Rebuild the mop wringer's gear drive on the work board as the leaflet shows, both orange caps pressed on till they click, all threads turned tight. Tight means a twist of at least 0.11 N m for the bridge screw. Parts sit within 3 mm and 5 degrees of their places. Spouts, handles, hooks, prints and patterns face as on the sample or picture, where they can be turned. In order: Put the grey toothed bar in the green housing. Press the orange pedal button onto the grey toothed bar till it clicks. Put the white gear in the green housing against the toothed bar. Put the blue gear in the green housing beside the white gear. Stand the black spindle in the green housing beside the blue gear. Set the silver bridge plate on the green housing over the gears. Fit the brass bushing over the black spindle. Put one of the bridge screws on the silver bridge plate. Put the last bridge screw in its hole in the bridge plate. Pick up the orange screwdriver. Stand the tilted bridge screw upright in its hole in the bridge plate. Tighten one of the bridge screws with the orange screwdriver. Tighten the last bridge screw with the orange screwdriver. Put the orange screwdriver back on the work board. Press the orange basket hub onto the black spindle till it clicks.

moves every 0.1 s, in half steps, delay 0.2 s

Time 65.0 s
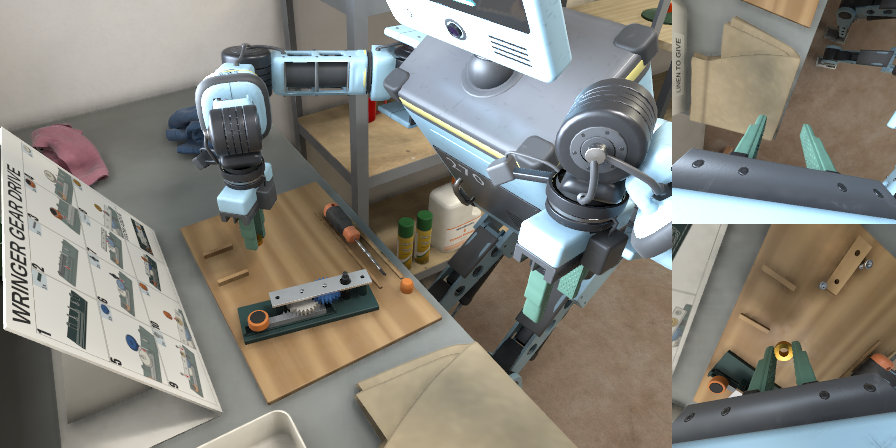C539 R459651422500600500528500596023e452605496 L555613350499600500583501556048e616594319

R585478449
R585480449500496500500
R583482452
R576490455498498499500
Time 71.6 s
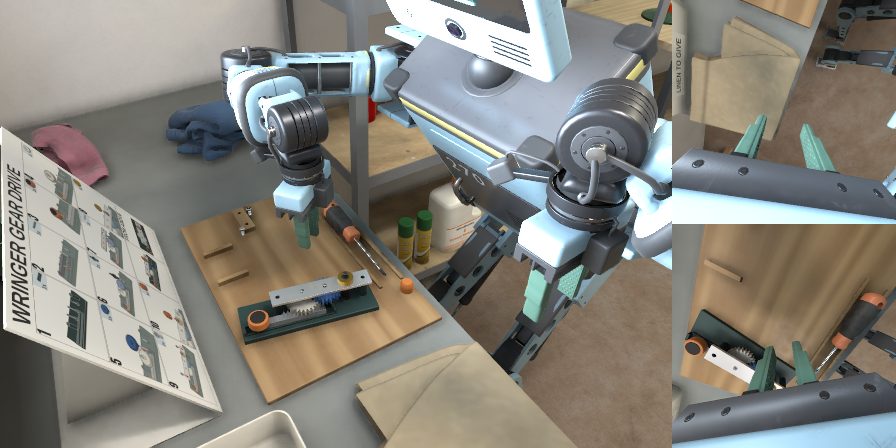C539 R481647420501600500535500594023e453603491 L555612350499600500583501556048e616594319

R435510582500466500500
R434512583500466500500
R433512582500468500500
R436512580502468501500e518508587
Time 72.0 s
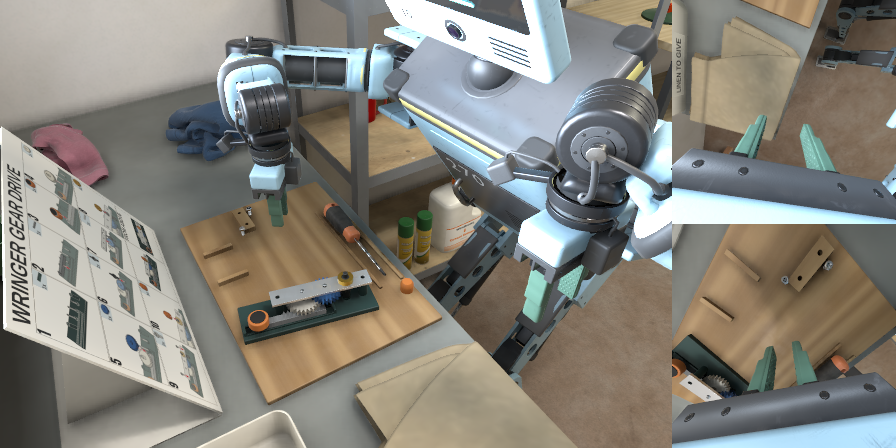C539 R467650438501600500511500599023e451606513 L555613350499600500583501556048e616595319

R442518572502470501500
R449524562500474500500
R470526538500486500500
R491522513
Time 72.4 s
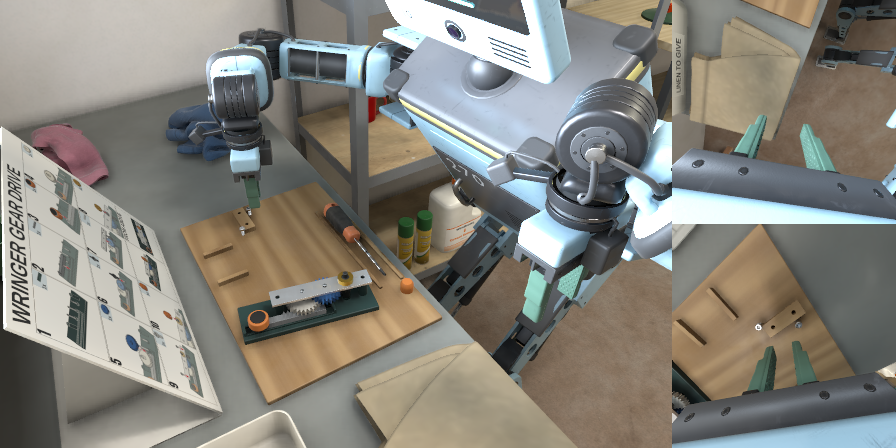C539 R453653455501600500488500599023e455609531 L555613350499600500583501556048e616595319

R500514500
hold
hold
hold
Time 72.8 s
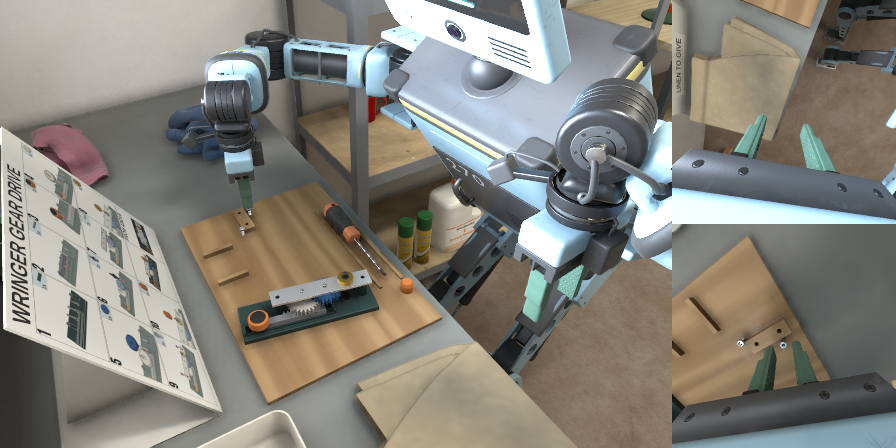C539 R450657460501600500482500598023e457612536 L555613350499600500583501556048e616595319

hold
R510482485500498500500
R524466468500496500500
R544468445500492500500
R560480425500490500490e479482423
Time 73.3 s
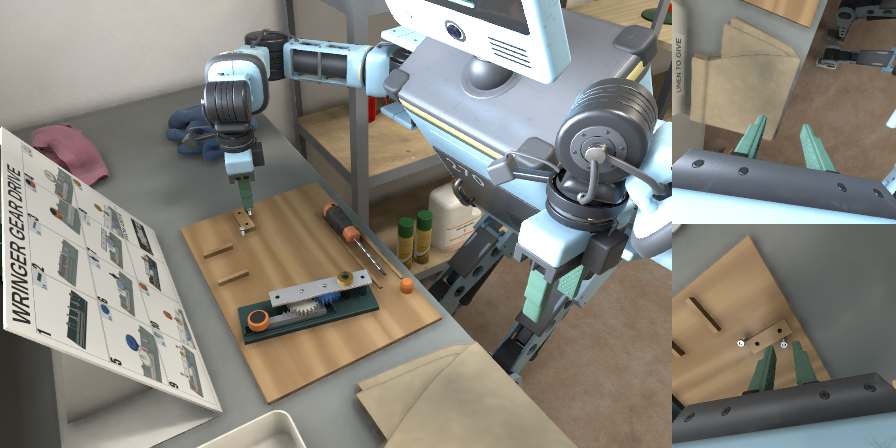C539 R450656459501600500481500598023e456611535 L555613350499600500583501556048e616595319

R568486413500490500500
R569486412500490500500
R571488413500488500500
R571488413500488500500e497486397
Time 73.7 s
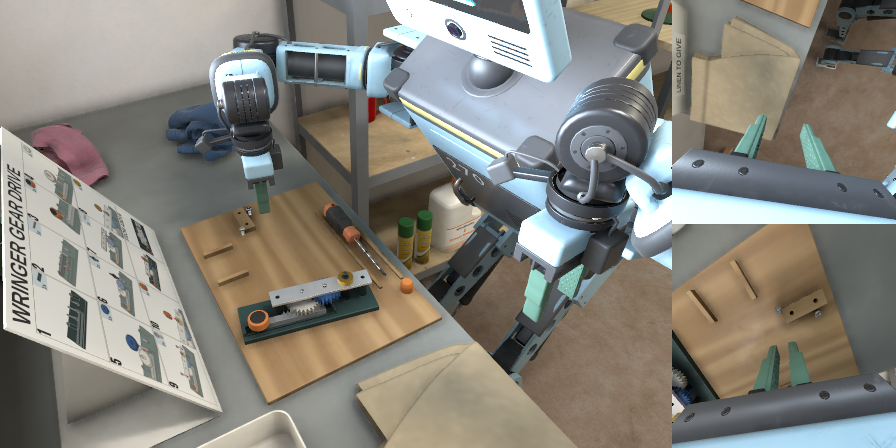C539 R462650444500600500475500597013e452608519 L555612350499600500583501556048e616594319

R571488413500490500500e505480395
R569488412500490500500e512486397
R569490412498488499500e521488394
R571490413498488499500e526488400
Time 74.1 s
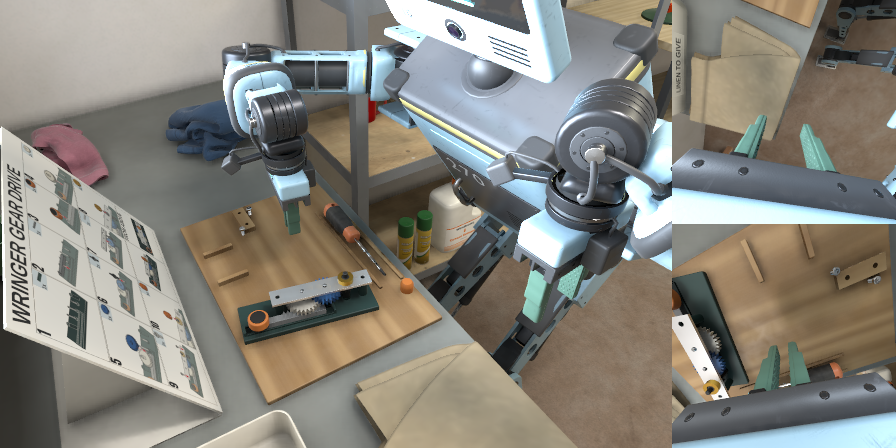C539 R477648425500600501467500594013e452605497 L555613350499600500583501556048e616594319

R570488414500490500500e535488398
R564492420500490500500e539490406
R543502447e529496440
R518512476
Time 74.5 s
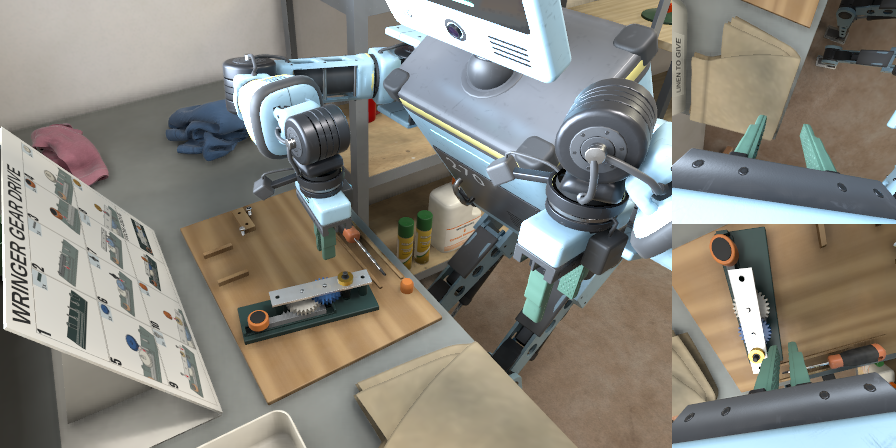C539 R490646409501600500460500592013e457602474 L555613350499600500583501556048e616595319

R503512495
hold
hold
hold
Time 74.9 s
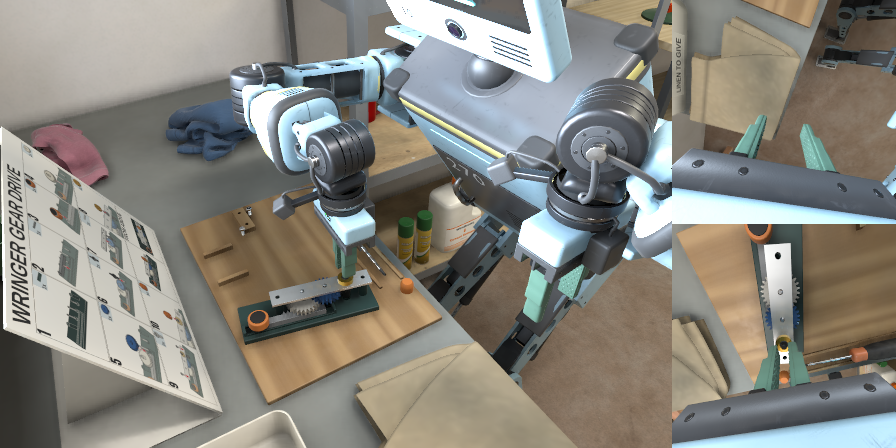C539 R498647399501600501457500590013e461602466 L555613350499600500583501556048e616594319

hold
R500508500
R500516500
R500520500
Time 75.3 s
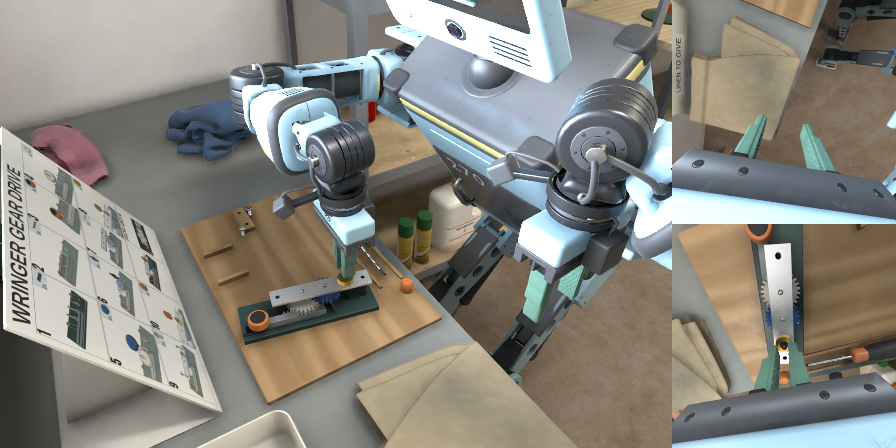C539 R498647399501600500457500590013e461602466 L555613350499600500583501556048e616594319

R498516499
R500510500
R500504500
hold
